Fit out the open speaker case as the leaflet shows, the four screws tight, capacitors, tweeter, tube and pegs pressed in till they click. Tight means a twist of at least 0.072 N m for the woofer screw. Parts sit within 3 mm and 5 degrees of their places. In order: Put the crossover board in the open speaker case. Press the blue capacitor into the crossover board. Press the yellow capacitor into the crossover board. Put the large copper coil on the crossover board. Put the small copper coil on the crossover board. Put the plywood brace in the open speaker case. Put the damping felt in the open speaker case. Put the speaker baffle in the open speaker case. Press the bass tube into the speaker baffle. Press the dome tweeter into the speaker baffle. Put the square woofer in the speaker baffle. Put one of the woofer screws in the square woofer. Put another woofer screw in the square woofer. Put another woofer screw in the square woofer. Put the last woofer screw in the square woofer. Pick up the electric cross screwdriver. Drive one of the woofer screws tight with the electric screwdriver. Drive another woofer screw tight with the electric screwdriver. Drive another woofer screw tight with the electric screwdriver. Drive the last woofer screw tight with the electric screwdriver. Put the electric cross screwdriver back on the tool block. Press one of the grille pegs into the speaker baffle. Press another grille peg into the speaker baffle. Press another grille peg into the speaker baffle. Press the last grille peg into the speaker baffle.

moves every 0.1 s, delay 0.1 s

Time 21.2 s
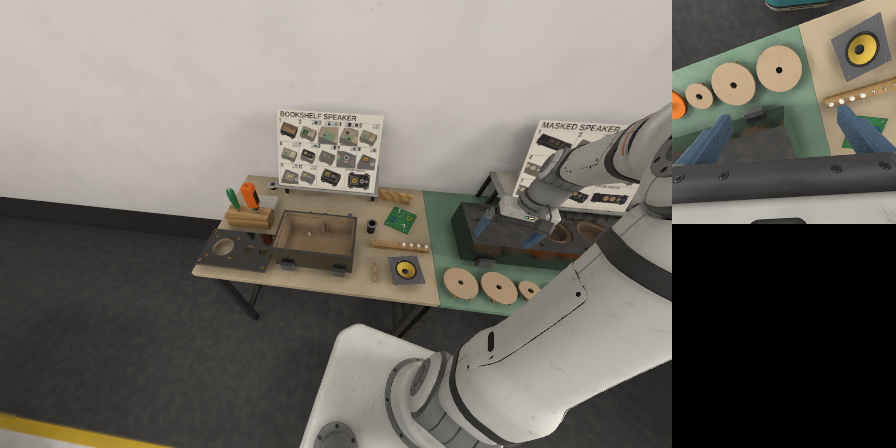C551 R613627337500600499407500536110e566517274 E521551

hold
R498503504500502500500
R495508511500505500500
R490515522500508500500
R486522531500512500500
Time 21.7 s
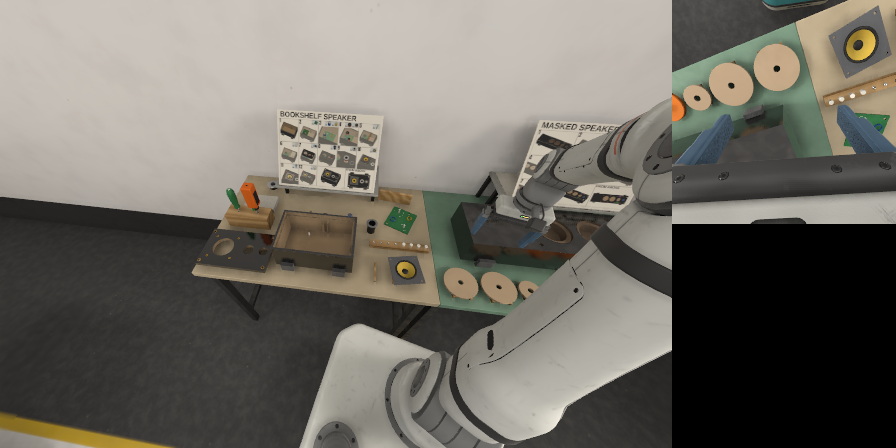C551 R611630341500600499409500542110e567518278 E521551

R482526538500515500500
R481528541501517500500
R480529543501517500500
R480530543501517500500
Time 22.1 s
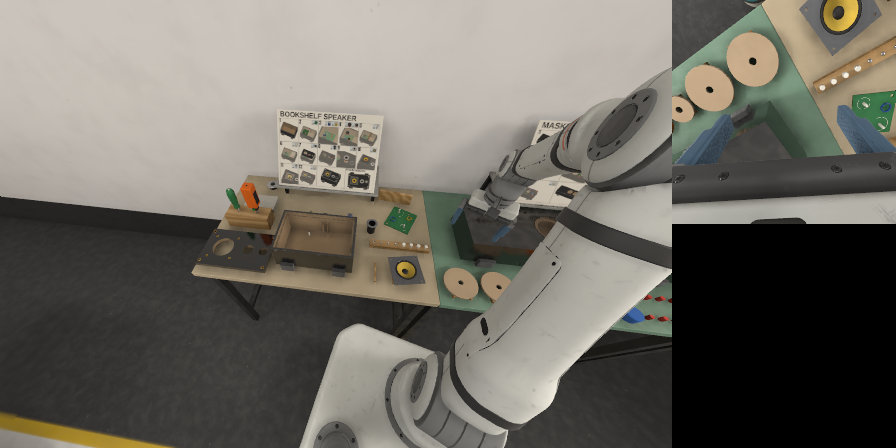C551 R603641357500600499421500561110e570524292 E521551

R480530543501517500500
R480530542501517500500
R480529542501517501500
R480529542501518501500
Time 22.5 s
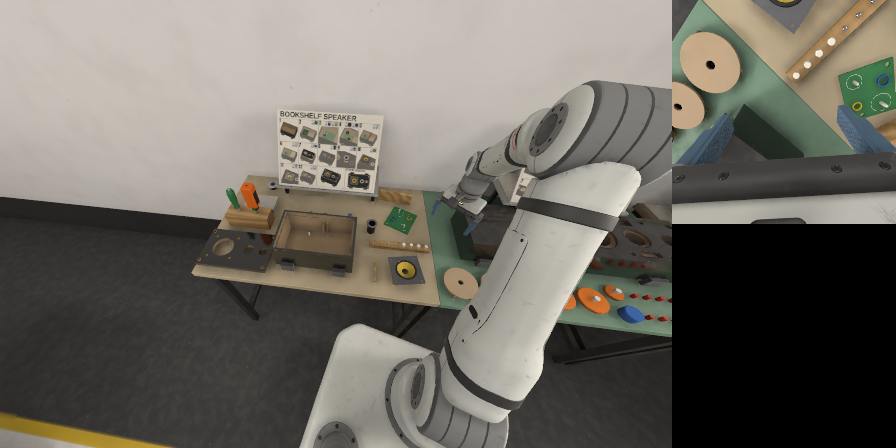C551 R595653374500600499437500578110e570534308 E520551

R481529543501518500500
R481530543500517500500
R480530543501515500500
R480530542501514500500
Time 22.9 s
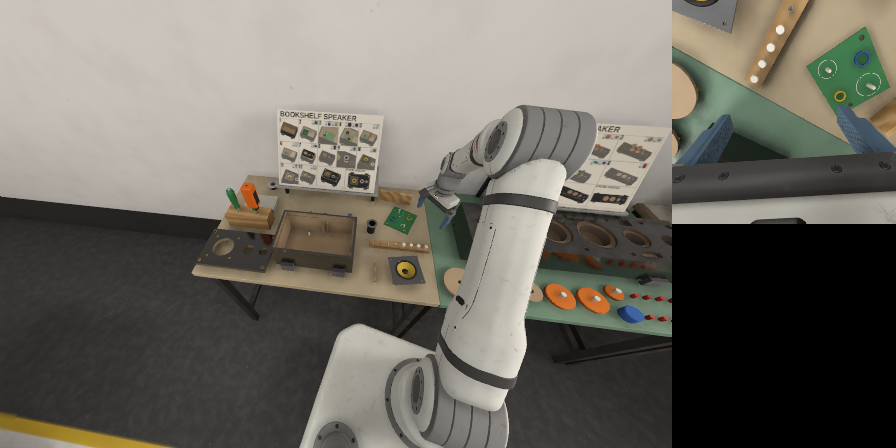C551 R587665391500600499457501590110e568547322 E521551

R481530541501513500500
R481530541501513500500
R483530538501514500500
R485529532501516500500
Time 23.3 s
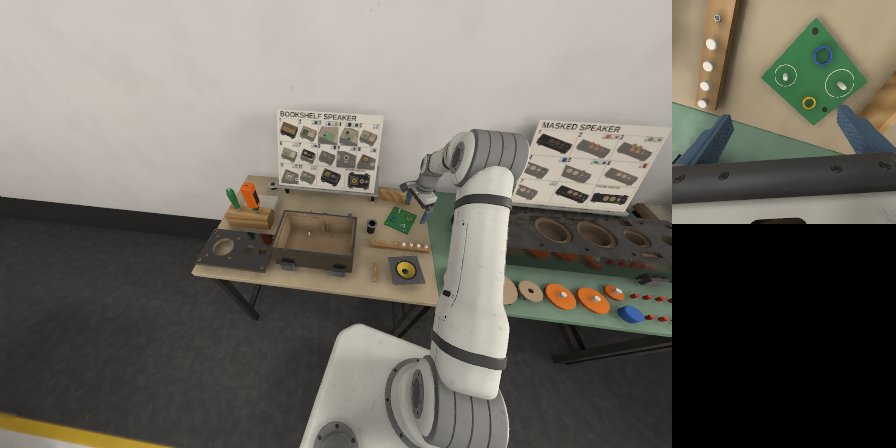C551 R580677407500600499475501597110e565562334 E520551

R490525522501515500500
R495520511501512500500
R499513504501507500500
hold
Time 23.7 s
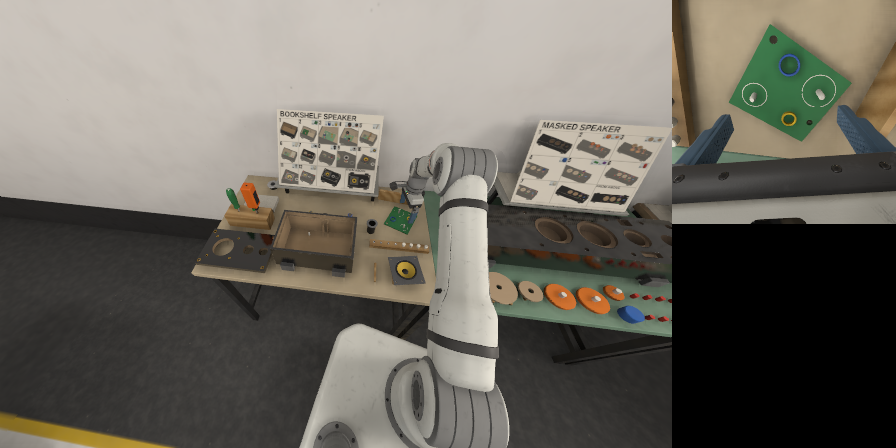C551 R577686413500600500492500600110e564571339 E521551

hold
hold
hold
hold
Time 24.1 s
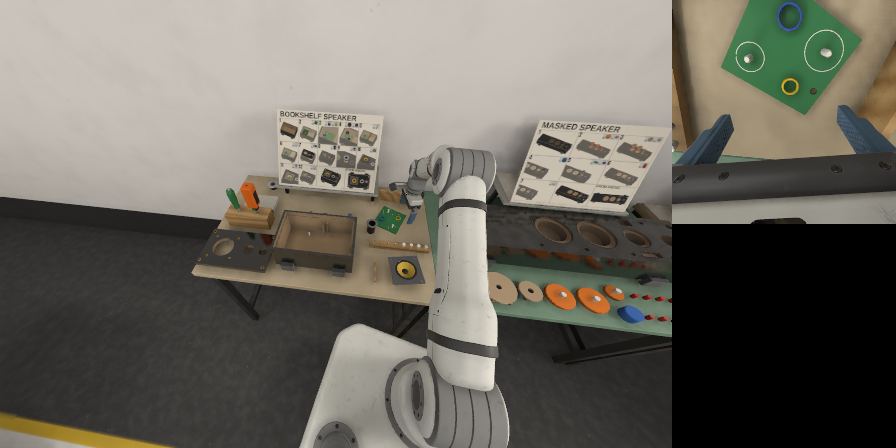C551 R577686413500600500492500600110e564572339 E521551

hold
R499499500
R493496500
R485493500
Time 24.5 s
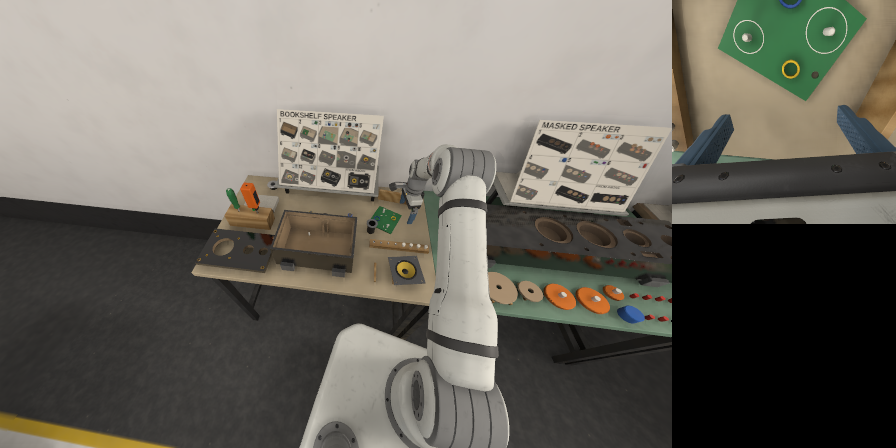C551 R576686413500600500492500600110e563571339 E521551

R474489500
R467487500499499500500
R467489501
R473495501500499501500
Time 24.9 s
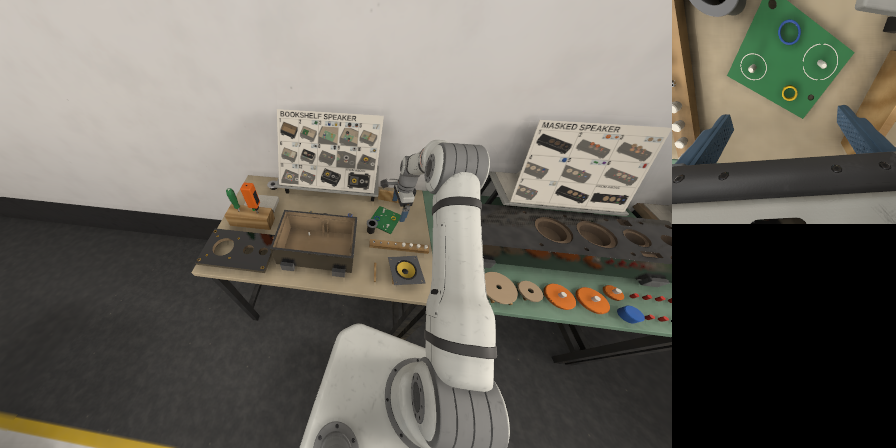C551 R565681414500600500492500600110e557568339 E520551

R483504500
R493509500
R498508500
hold
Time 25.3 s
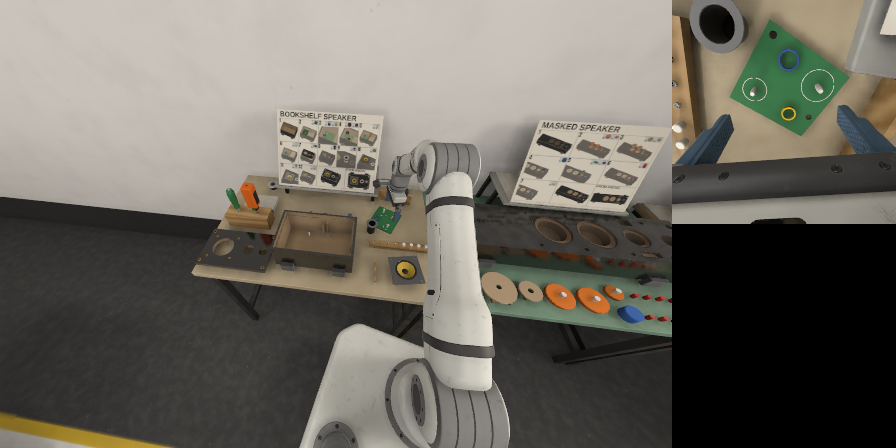C551 R560684414500600500491500600110e555569339 E521551

hold
hold
hold
R495508501500501500500
R490518502500503499500
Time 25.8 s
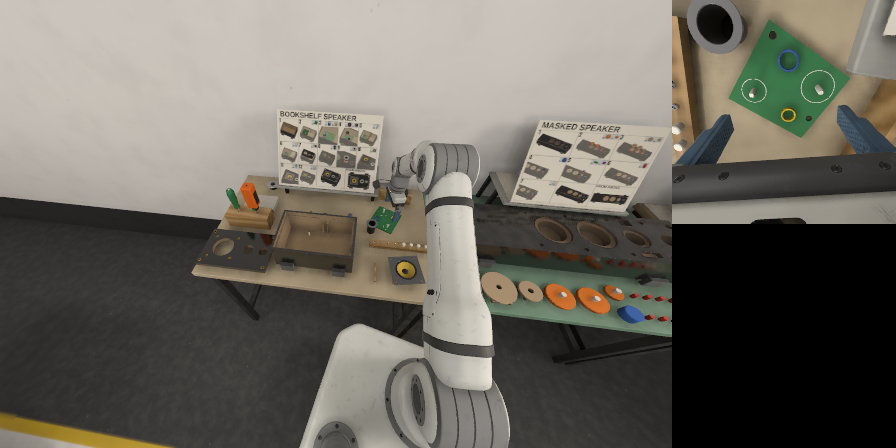C551 R560684414499600500491500600110e555569340 E521551

R490529502
R495533501
R500529500
R500520500
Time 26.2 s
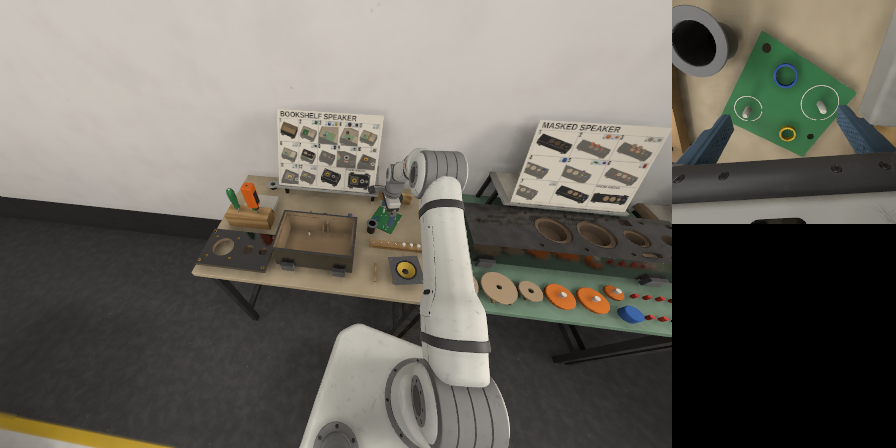C551 R557695414500600500494500600110e553578343 E521551

R500510500
hold
hold
R500500499500501500460
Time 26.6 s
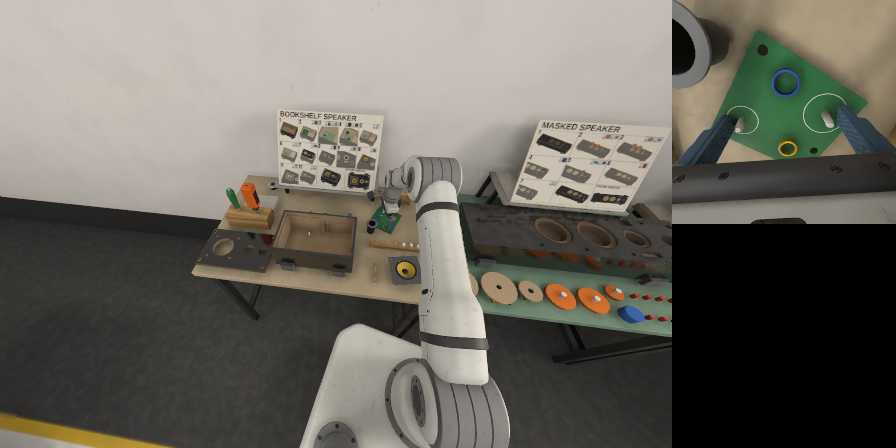C551 R557699414500600500494500600110e553579344 E521551

R500500499500501500460
R500500500500500500460
R500500500500499500460
R500500500500500500490
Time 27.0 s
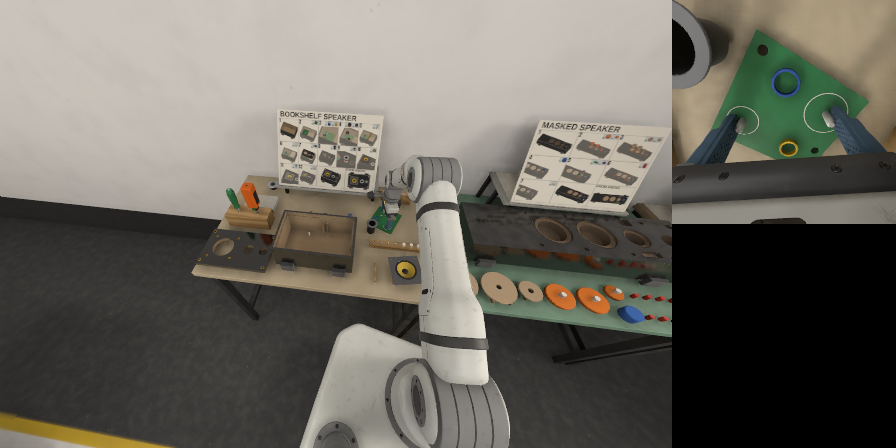C551 R557699414500600500494500600096e553579344 E521551

R500500499500500500490
R500500500500500500490
hold
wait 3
R500490499
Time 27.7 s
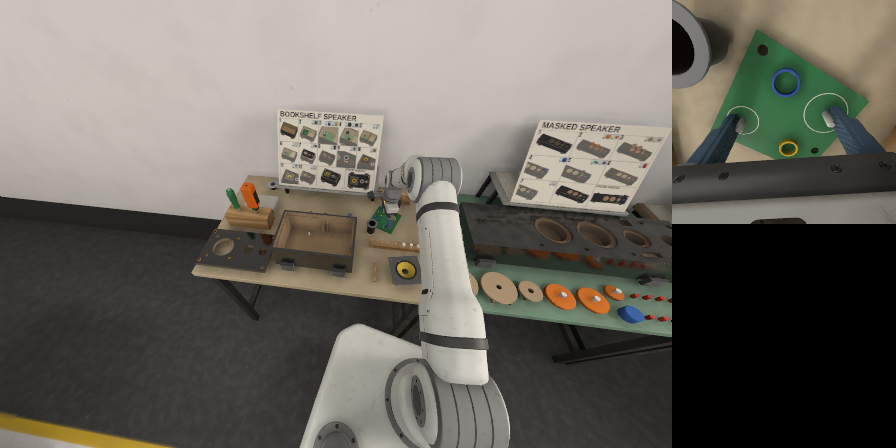C551 R557699414500600500494500600096e553579344 E521551

R500478499
R500462500
R500452500
R500446500
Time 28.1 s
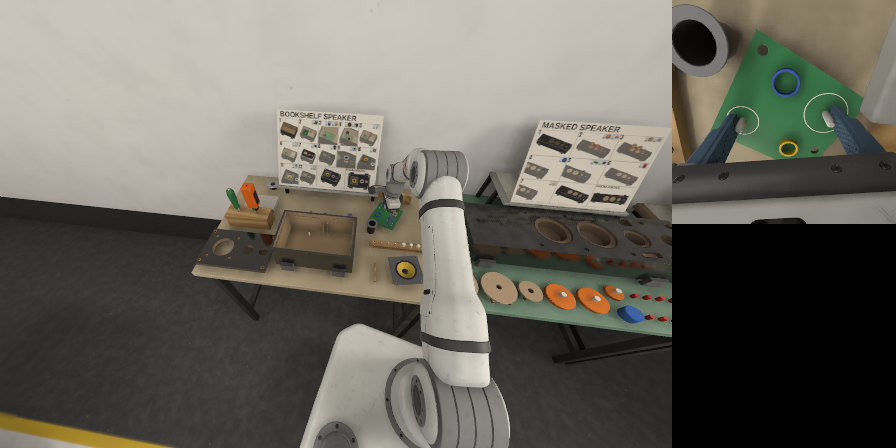C551 R557687414500600500494500600096e553571340 E521551

R500445499
R500446500
R499449499
R496456493500498500500
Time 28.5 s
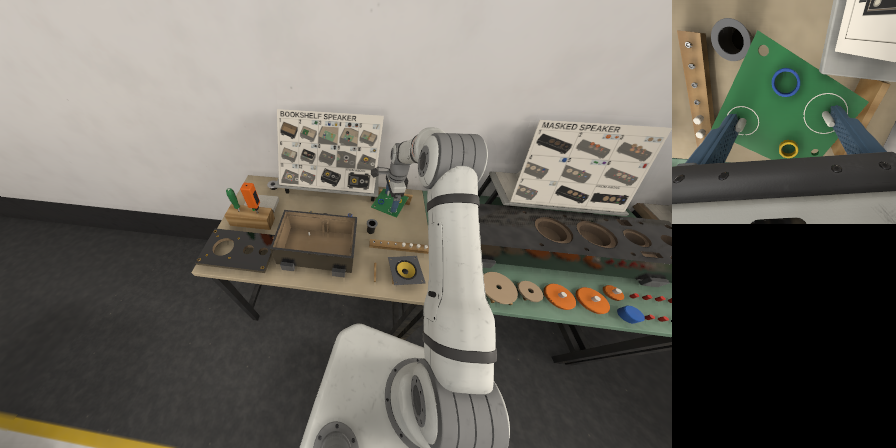C551 R557666414501600500494500600096e552559334 E521551

R491464485500496501500
R485478470500494500500
R478488458500494500500
R474494450500495500500
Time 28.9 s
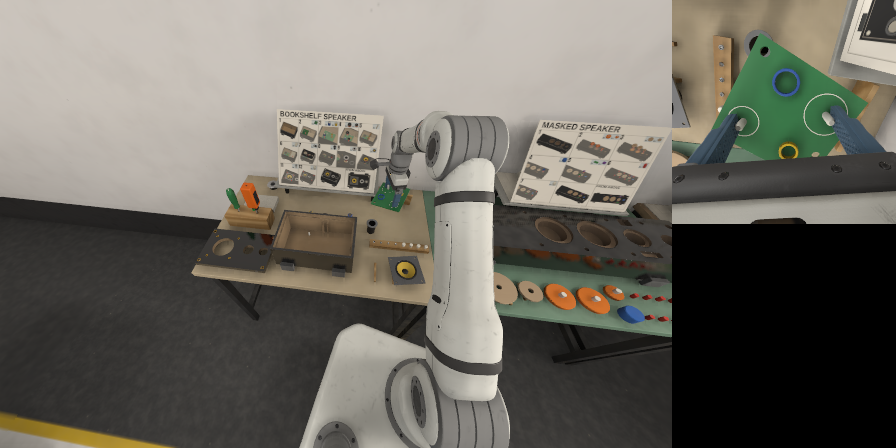C551 R552656404500600501487500599096e549546324 E520551

R473498448499495500500
R470501450499495500500
R466503453499495500500
R461502457499494500500
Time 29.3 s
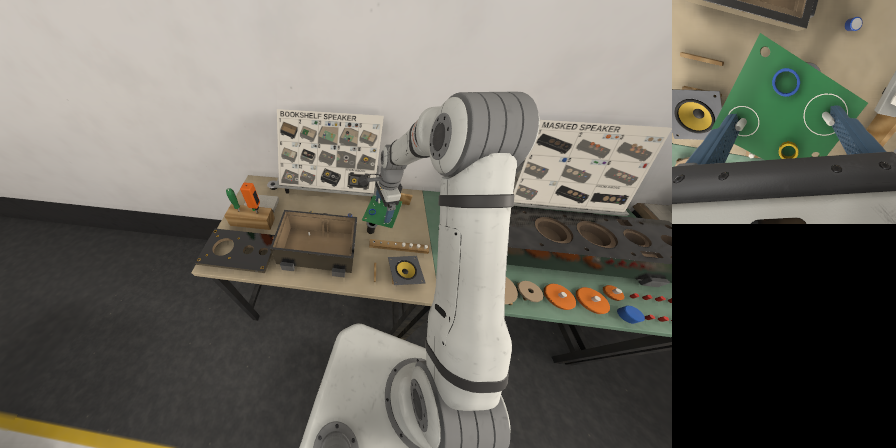C551 R540655384501600500480500598096e544535313 E520551

R457502462499494500500
R452502468500494501500
R448502474500494501500
R445502481500494500500
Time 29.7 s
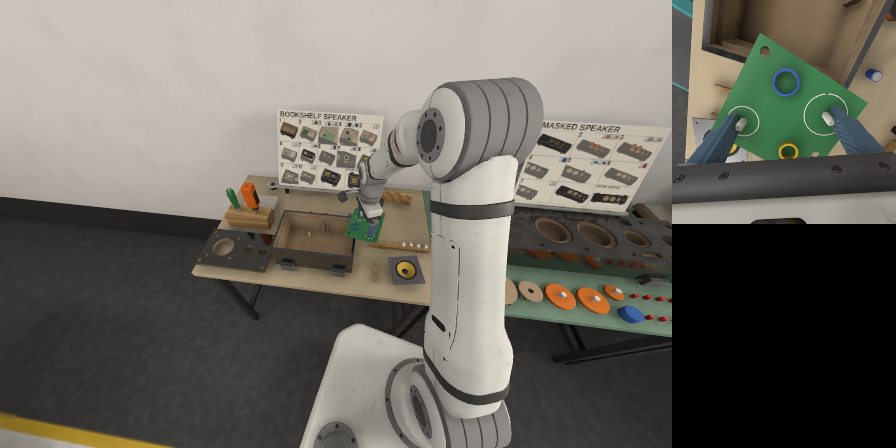C551 R521656370500600500472500596096e535531307 E521551

R443502487500495500500
R442502493500495501500
R442502497499494501500
R442502503499494501500
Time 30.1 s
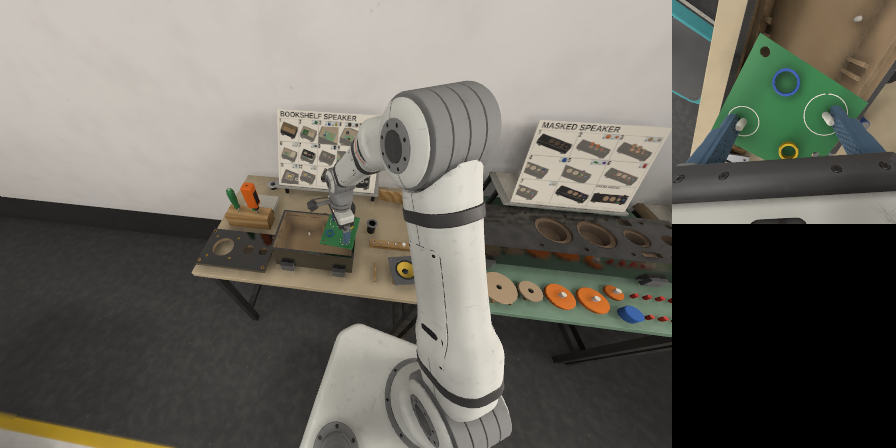C551 R498657367501600500465500594096e524533306 E521551

R442503508500494500500
R443503514500495500500
R446503518500495500500
R451506518500496501500
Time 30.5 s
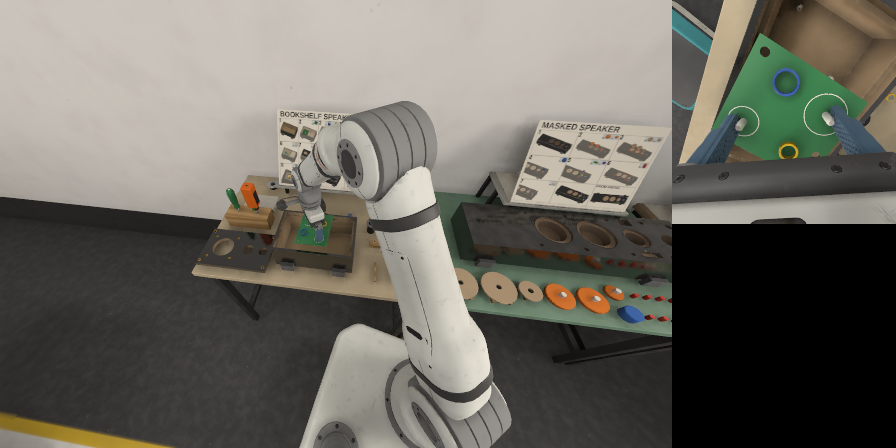C551 R476659372501600499458501591096e512540310 E521551

R458509516501495501500
R473513510501496501500
R487515505500497500500
R497511501
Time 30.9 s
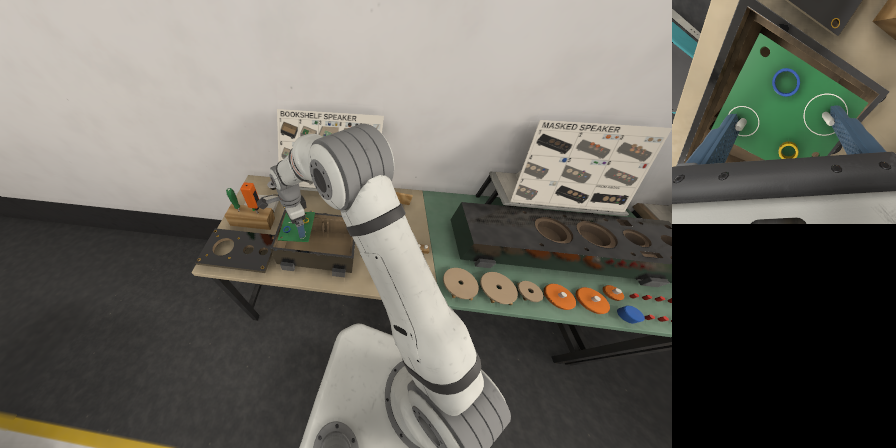C551 R464664376501600500453501588096e504549314 E521551

hold
R500500500501500501500
hold
R500499500500500500500
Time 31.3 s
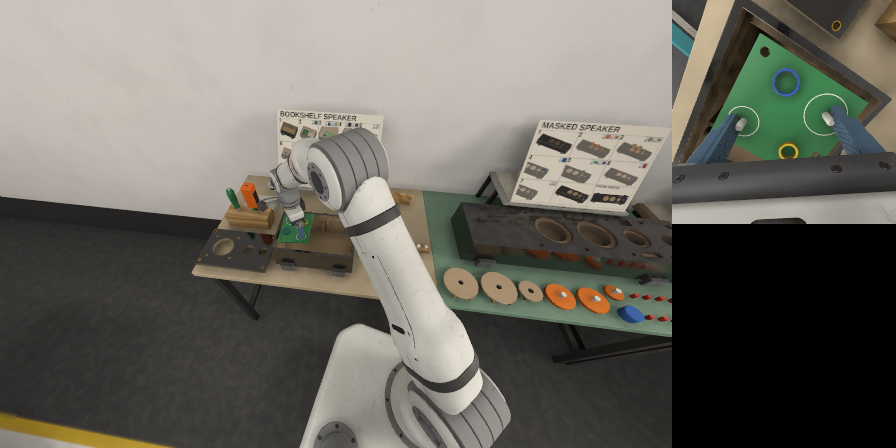C551 R463665376500600500453500588096e504549314 E521551

R501502500498500502500
R503507499496500508500
R506515500495500511500
R506522501496500509500
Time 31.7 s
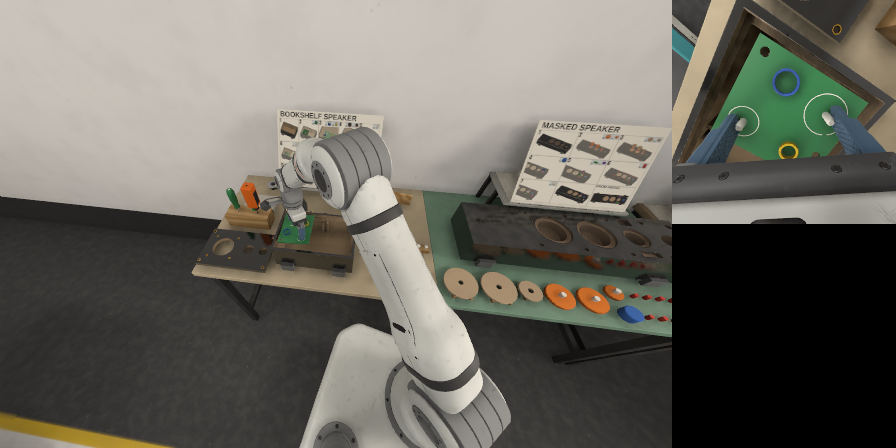C551 R464668376492600496453500588096e506550317 E521551

R503530500497500505500
R500537500
R500538500
R500532500
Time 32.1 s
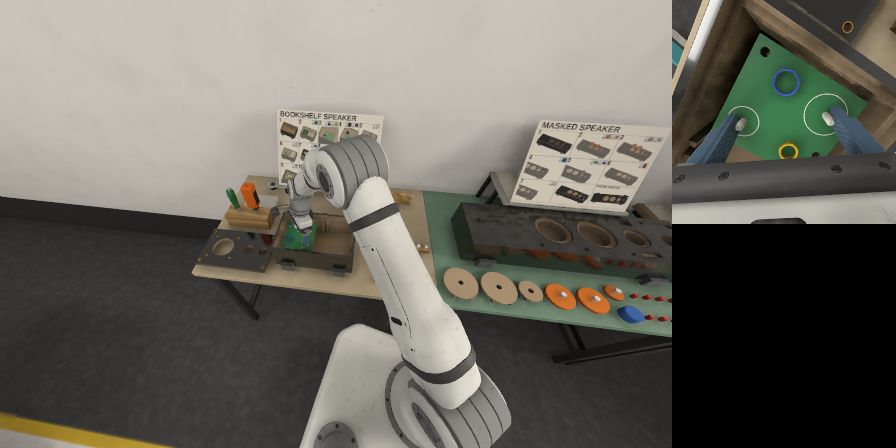C551 R465682376488599493453500588096e505558323 E520551

R500523500
R500515499
R500511500
R500509500
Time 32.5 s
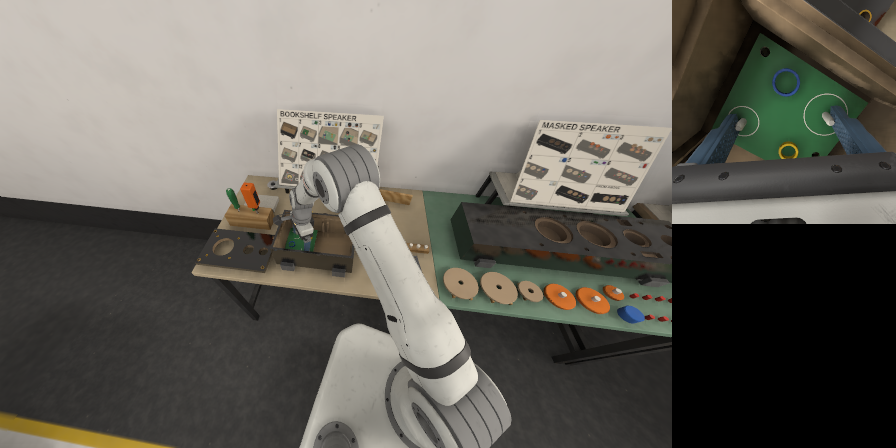C551 R465689376487599493453500588096e504562325 E521551

R500509500
R500509500
R500507500
R500504500
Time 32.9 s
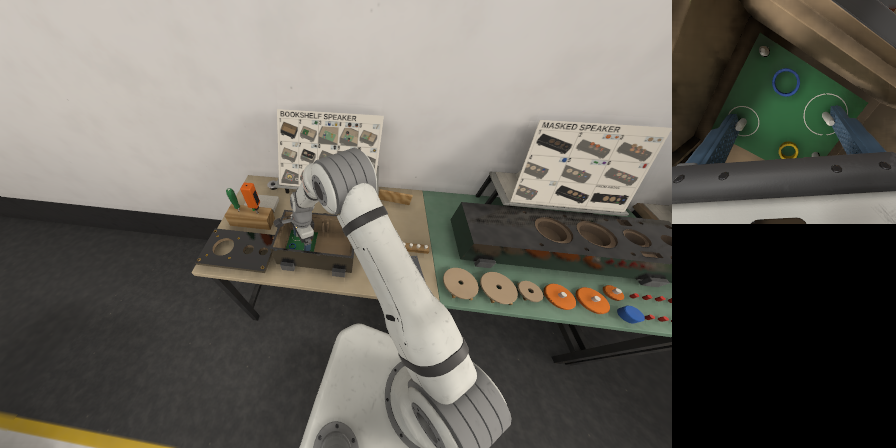C551 R465693376487599493453500588096e503565326 E521551

hold
R500503500501500500500
hold
hold
R500501500
R500500500501500500514
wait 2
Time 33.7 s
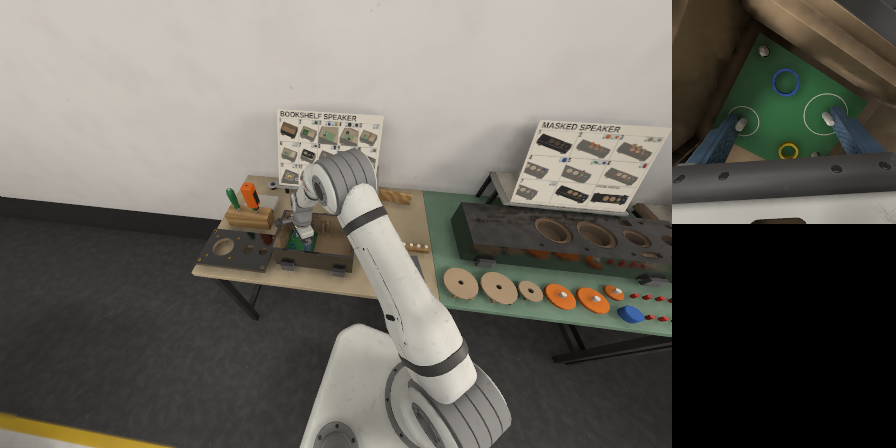C551 R465693376487599493453500588103e503565326 E521551

hold
hold
hold
R500490500
R500478500500499500460
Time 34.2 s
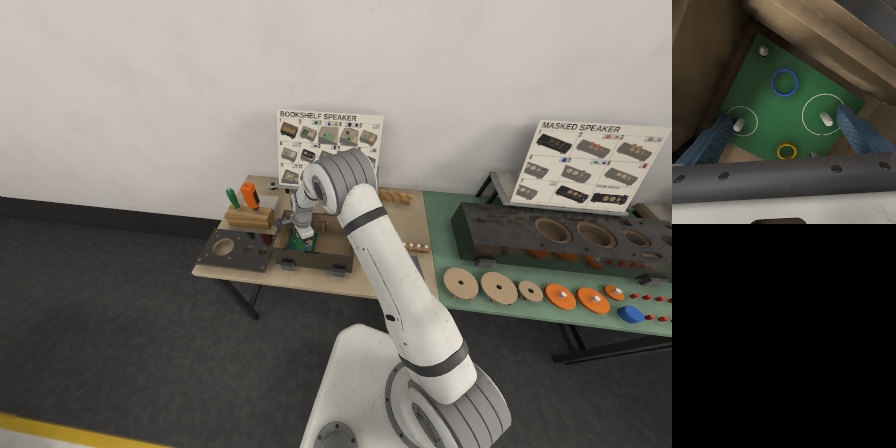C551 R465692376488599493453500588110e504564326 E520551

R502462501502495498460
R506454503503491496460
R511451508504486494460
R519456513505484493460
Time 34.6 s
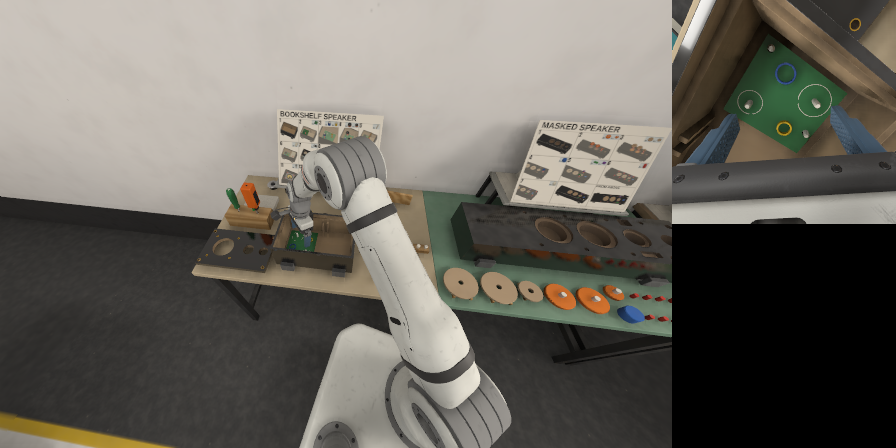C551 R467675378492600496443499582087e506554320 E521551

R527465520506482492460
R533475526507482493460
R540486532508483494468
R545494536508484495500
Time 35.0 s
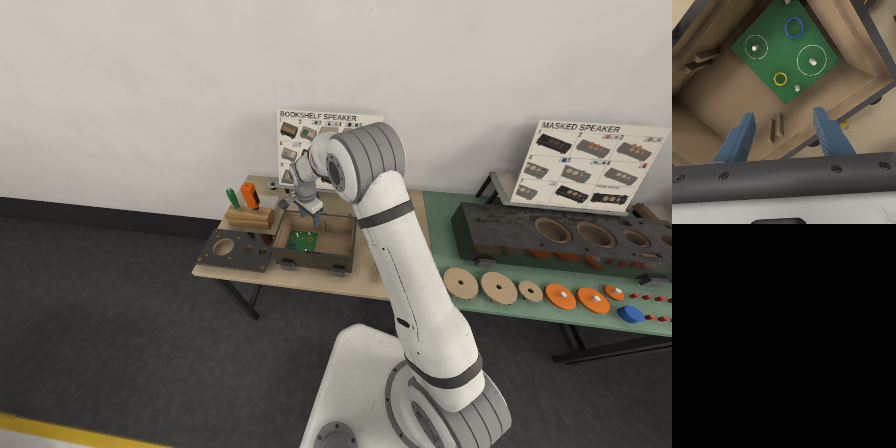C551 R480664388501600505424498566051e512548319 E521551

R547501537507485495500
R547505538507485495500
R547510537507486495500
R546515536508485495500
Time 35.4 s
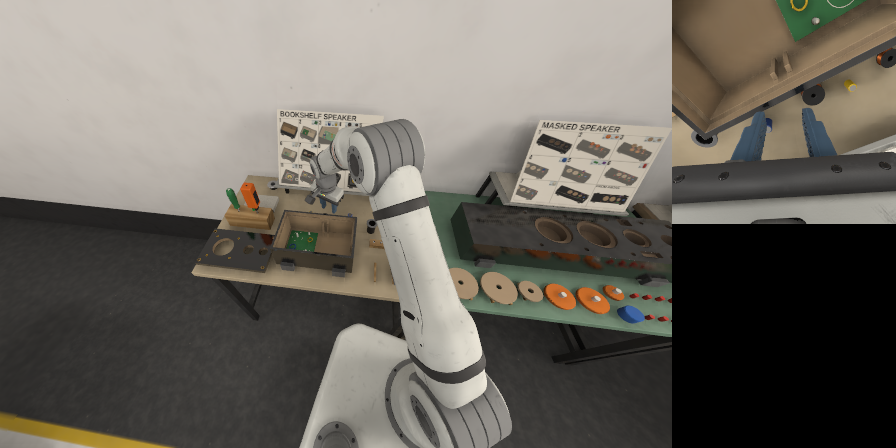C551 R499666402506599515412498548037e521551324 E521551

R541521534508484495500
R536528530508483495500
R527536524509483495500
R519540516509484497500
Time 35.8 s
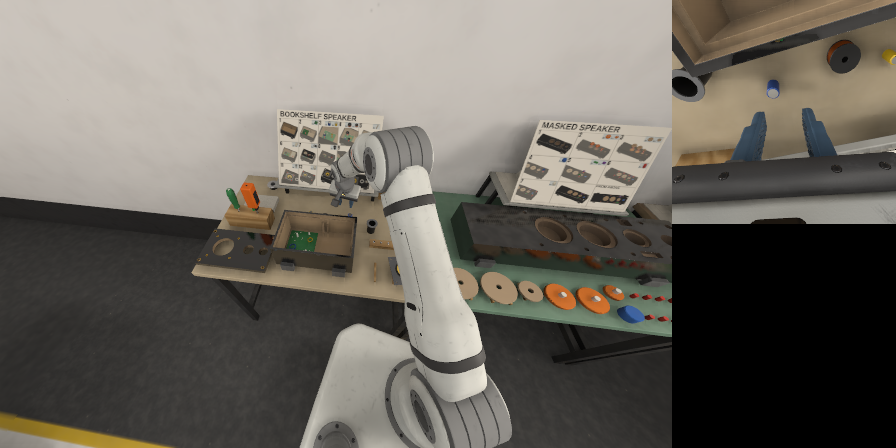C551 R513676415507596527404500526037e526558331 E521551

R509537508507488498500
R503529504505492499500
R499516501
hold
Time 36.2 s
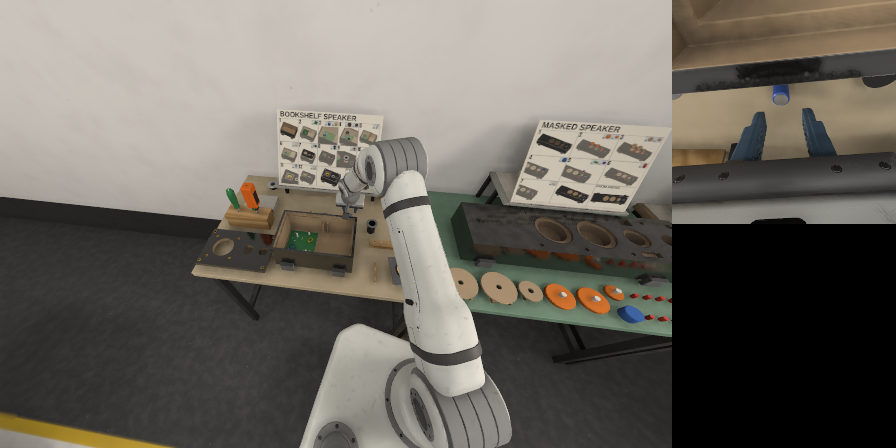C551 R516688417505594534401500514037e527564335 E521551

hold
hold
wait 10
R502510500
R503520500
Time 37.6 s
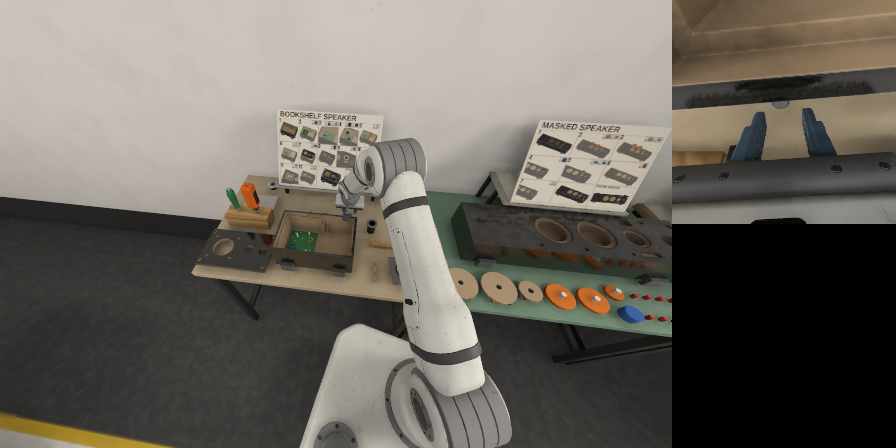C551 R516688417505594535401500514037e527565336 E521551

R503524500
R501518500
R500510499
hold
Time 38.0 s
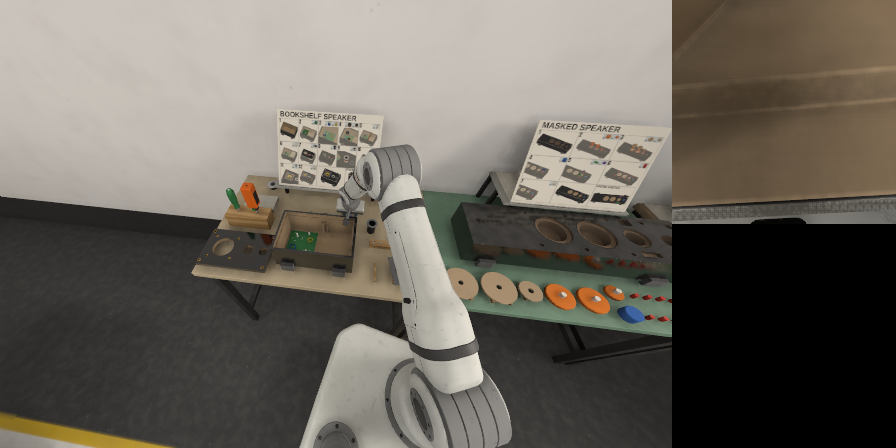C551 R517697417505594534401500514037e527570338 E521551

hold
R500500500500500500463
hold
hold
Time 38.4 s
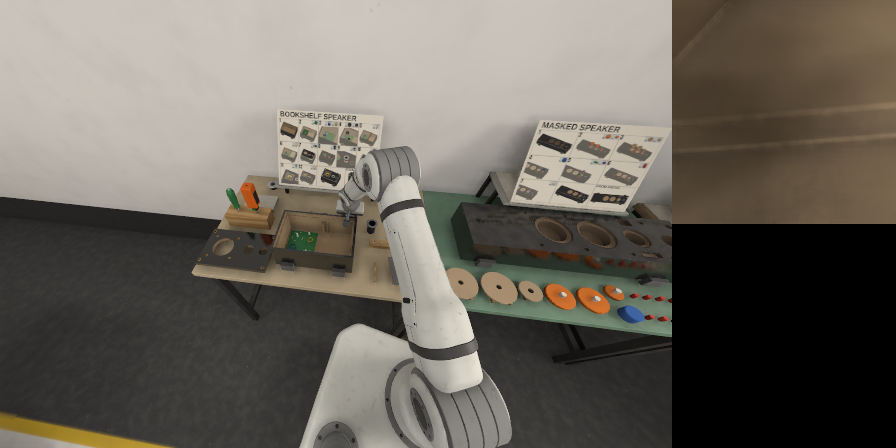C551 R516697417505594535401500514031e527570338 E521551

hold
hold
hold
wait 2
R500490500
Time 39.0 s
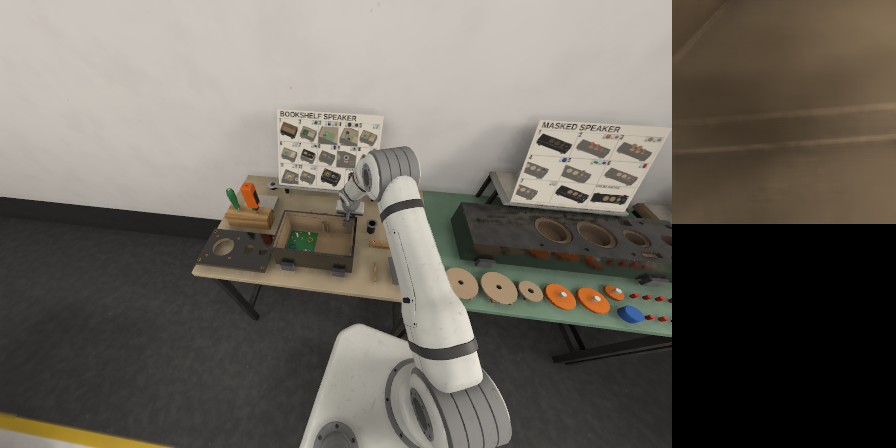C551 R516697417505594535401500514019e527570338 E521551

R500478500500499500500
R498463500500493500500
R495455498500486500500
R490454497500482500500
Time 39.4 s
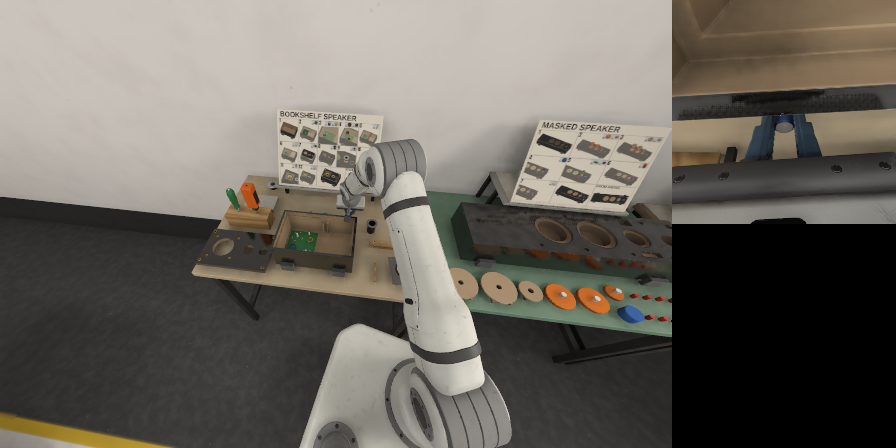C551 R516685417502594535400500505019e529561334 E521551

R485457497500480500500
R480464496500480500500
R475470494500480500500
R469477492500480500500
